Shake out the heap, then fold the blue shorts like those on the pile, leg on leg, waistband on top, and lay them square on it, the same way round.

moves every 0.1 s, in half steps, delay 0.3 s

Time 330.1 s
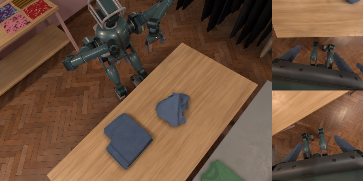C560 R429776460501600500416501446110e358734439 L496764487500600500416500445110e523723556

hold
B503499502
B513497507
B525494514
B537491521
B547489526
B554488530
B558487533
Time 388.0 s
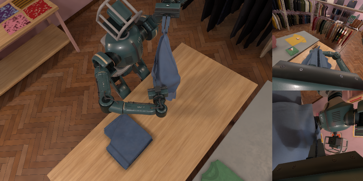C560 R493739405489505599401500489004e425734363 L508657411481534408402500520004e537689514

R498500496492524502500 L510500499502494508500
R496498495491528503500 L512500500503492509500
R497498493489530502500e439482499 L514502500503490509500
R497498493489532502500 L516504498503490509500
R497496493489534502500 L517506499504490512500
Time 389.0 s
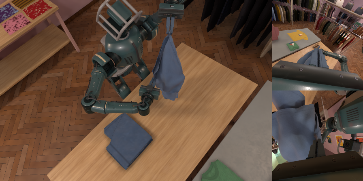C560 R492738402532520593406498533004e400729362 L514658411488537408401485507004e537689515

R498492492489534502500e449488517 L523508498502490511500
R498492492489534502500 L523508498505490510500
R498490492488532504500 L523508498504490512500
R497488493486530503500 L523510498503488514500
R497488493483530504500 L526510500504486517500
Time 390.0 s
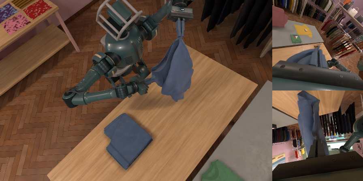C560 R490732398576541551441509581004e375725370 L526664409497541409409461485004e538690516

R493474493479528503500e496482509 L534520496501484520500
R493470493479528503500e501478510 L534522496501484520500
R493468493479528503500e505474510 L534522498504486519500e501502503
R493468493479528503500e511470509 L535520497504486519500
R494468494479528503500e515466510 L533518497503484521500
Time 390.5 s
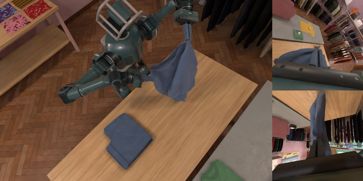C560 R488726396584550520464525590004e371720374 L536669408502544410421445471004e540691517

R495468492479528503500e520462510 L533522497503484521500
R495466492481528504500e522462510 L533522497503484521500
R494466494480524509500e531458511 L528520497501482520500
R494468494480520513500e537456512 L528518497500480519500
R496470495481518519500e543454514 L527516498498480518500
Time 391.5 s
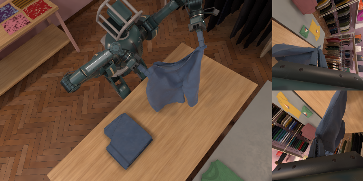C560 R485708393569560460498558582004e385699380 L553681406513550414461423450004e541692518

R497464498480518523500 L527520498497476519500
R496462500479518522500 L524518499497478519500
R496464500481516521500 L520516499496480517500
R497468498484512518500 L517516499497482515500
R498476499487510513500 L513512499498486511500
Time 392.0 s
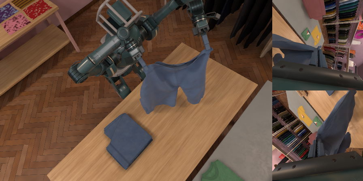C560 R484699392547564439495571570004e399688387 L561686406524551417488417446004e541692518

R498484499492508509500 L509508501500490507500
R500492500 L504502500500494504500
hold
hold
hold
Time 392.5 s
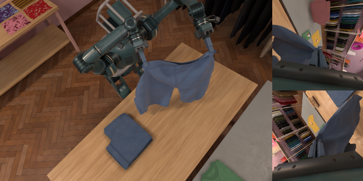C560 R483692392529561426491579561004e406681396 L565690405530552420507415447004e540691518

hold
hold
hold
hold
hold
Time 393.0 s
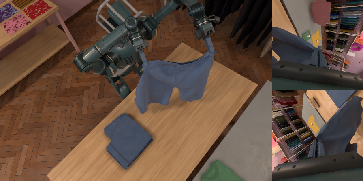C560 R484691392529561426491579561004e406681396 L565690405530552420508415448004e540691518

hold
hold
hold
hold
hold
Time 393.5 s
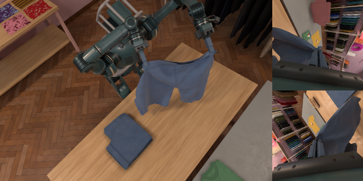C560 R484691392529561426491579561004e406681396 L565690405530552420508415448004e540691518

hold
hold
hold
hold
hold
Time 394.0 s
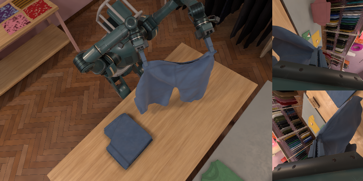C560 R484691392529561426491579561004e406681396 L565690405530552420508415448004e540691518

hold
hold
hold
hold
hold
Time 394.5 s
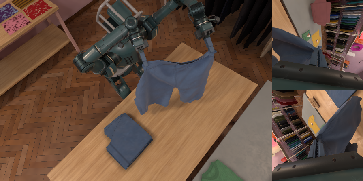C560 R484691392529561426491579561004e406681396 L565690405530552420508415448004e540691518

hold
hold
hold
hold
hold
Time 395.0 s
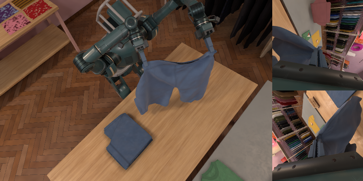C560 R484691392529561426491579561004e406681396 L565690405530552420508415448004e540691518

hold
hold
hold
hold
hold
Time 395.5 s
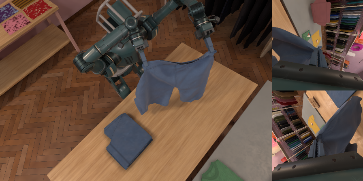C560 R484691392529561426491579561004e406681396 L565690405530552420508415448004e540691518

hold
hold
hold
hold
hold
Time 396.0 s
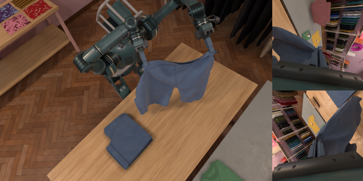C560 R484691392529561426491579561004e406681396 L565690405530552420508415448004e540691518

R497498501 L502500501
R494498498 L506500502
R491500499 L508500503
R493500500 L506500502
R493500500 L506498502
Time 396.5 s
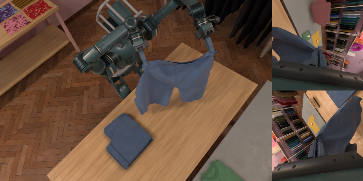C560 R483691392529561426491579561004e406681396 L566690405530552420508415448004e540691518

R492500497 L506498502
R492498497 L506498502
R493498500 L508500503
R500500500 L499500502
hold
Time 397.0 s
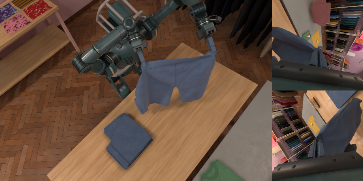C560 R481691391529561426491579561004e404681395 L568690406530552420508415448004e541692518

R500500500
hold
L500498500
hold
hold
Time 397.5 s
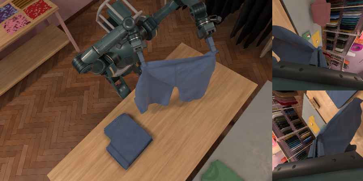C560 R481691391529561426491579561004e404681395 L567690406530552420508415448004e541692518

hold
hold
hold
hold
hold
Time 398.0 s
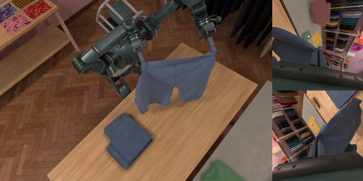C560 R481691391529561426491579561004e404681395 L567690406530552420508415448004e541692518

hold
hold
hold
hold
hold
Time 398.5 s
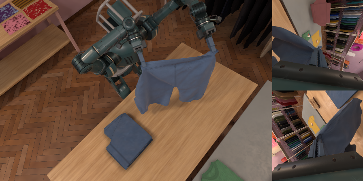C560 R481691391529561426491579561004e404681395 L567690406530552420508415448004e541692518

hold
hold
hold
hold
hold
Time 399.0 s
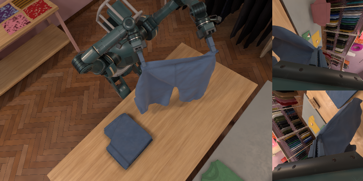C560 R481691391529561426491579561004e404681395 L567690406530552420508415448004e541692518

hold
hold
hold
hold
hold
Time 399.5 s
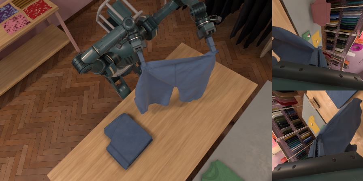C560 R481691391529561426491579561004e404681395 L567690406530552420508415448004e541692518

hold
hold
hold
hold
hold
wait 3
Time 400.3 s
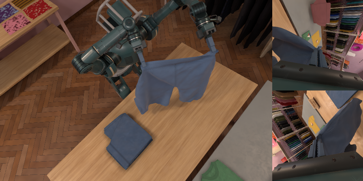C560 R481691391529561426491579561004e404681395 L567690406530552420508415448004e541692518

hold
hold
R507480464 L506480461
R513460425 L514460423
R512460410 L512460410
R507476445 L507476445
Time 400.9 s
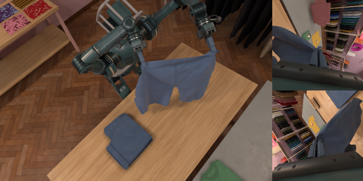C560 R481691391529561426491579561004e404681395 L567690406530552420508415448004e541692518

R500492493 L504492493
R494516543 L498514544
R487538575 L492538576
R487548587 L488548590
R486550588e499484523 L486550588e520512610
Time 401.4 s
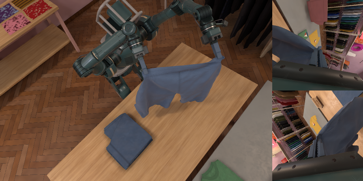C560 R483684377529561426490578561004e405683392 L569683391530552420508415447004e536692498

R485550583e502482527 L487552587e513516601
R488534559500500500500 L489536562e508516569
Le503508525
R503488476 L505488474
R511464435 L511464435
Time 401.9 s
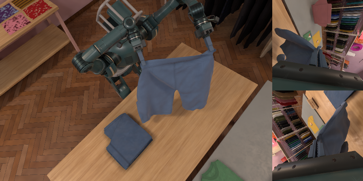C560 R480697399529560426491579561004e405680397 L566696413530552420507415448004e543694527

R513452413 L514452416
R512450410 L514446412
R512448415 L515446414
R510458433 L513458432
R504478467 L507478467
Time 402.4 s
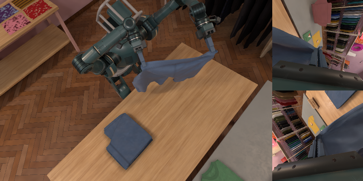C560 R481692391529561426491579561004e405682394 L568691405530553420508416447004e541693517

R498504511 L501500513
R492528557e492492512 L495526559e524494582
R487544582e493486519 L491544584e529498614
R486548588 L487550591e525508613
R485550586 L486552588e520516606
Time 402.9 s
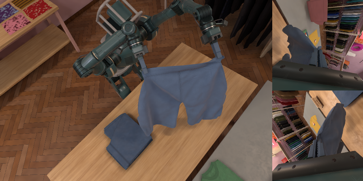C560 R483685377529561426491579561004e405684392 L569684392530552420508415447004e537692499

R486546577 L488546578e515520591
R492526545 L493526548e507514552
R498502506 L500504507e501502506
R505476458 L506478457e493488455
R511458424 L511458424e486480415
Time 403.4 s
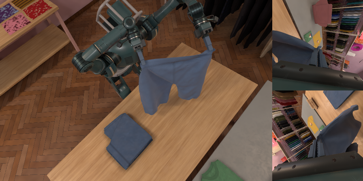C560 R480698400529560426491579560004e405680397 L566696414530552420507415448004e543695528

R512452410 L513450413e481482397
R513448413 L515446414e475488391
R513448418 L515448417
R507466445 L511464445
L505486482
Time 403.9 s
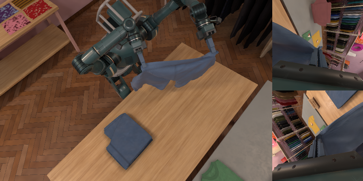C560 R482691388529561426491579561004e404682394 L568690403529553420508416447004e540692514

R496514533 L500510533
R491536573 L494534572
R489546588 L489548591
R486550588 L487552591
R484552585 L486552588e516516605
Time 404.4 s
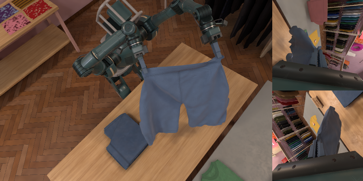C560 R483686379529561426491579561004e405683392 L569684393530552420507415447004e537692501

R487538565 L487540568e507516578
R495516530 L494518534e503510535
R504488483 L503488485e497494482
R510458437 L511456435e489478429
R508456432 L511454431e486480422
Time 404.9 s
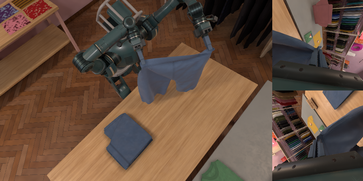C560 R480698401529560425491579560004e406680397 L566697415530552420507415448004e543695529

R503476462 L504476464
hold
hold
hold
hold
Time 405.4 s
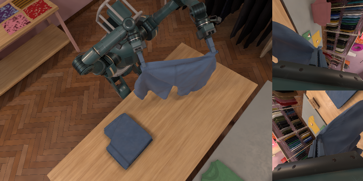C560 R481692391529561426491578561004e405682394 L567690405530553420508416447004e541692517

hold
hold
hold
hold
hold
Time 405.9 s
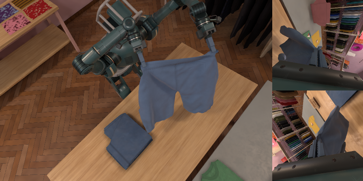C560 R481691391529561426491579561004e405682394 L567690406530552420508415448004e541692518

hold
hold
hold
hold
hold
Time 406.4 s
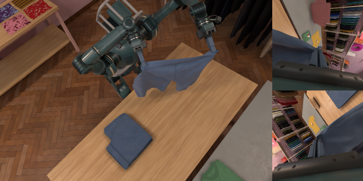C560 R481691391529561426491579561004e405682394 L567690406530552420508415448004e541692518

hold
hold
hold
hold
hold
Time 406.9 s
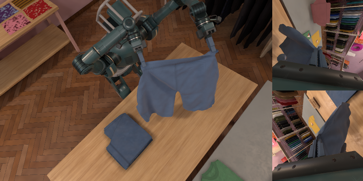C560 R481691391529561426491579561004e405682394 L567690406530552420508415448004e541692518

hold
hold
hold
hold
hold
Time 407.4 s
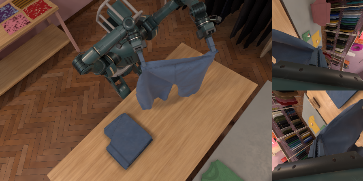C560 R481691391529561426491579561004e405682394 L567690406530552420508415448004e541692518

hold
hold
hold
hold
hold
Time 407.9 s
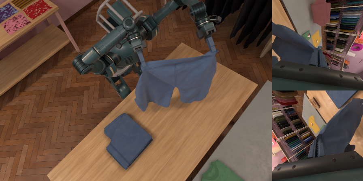C560 R481691391529561426491579561004e405682394 L567690406530552420508415448004e541692518

hold
hold
hold
hold
hold
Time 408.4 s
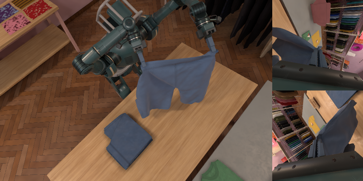C560 R481691391529561426491579561004e405682394 L567690406530552420508415448004e541692518

hold
hold
hold
hold
hold
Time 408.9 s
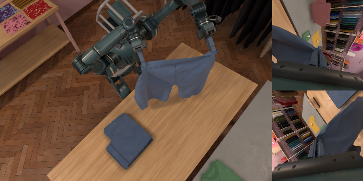C560 R481691391529561426491579561004e405682394 L567690406530552420508415448004e541692518

hold
hold
hold
hold
hold
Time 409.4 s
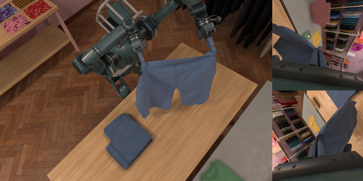C560 R481691391529561426491579561004e405682394 L567690406530552420508415448004e541692518

hold
hold
hold
hold
hold
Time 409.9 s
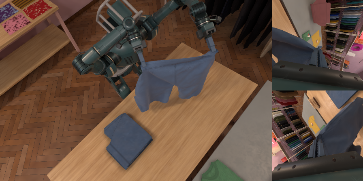C560 R481691391529561426491579561004e405682394 L567690406530552420508415448004e541692518

hold
hold
hold
hold
hold
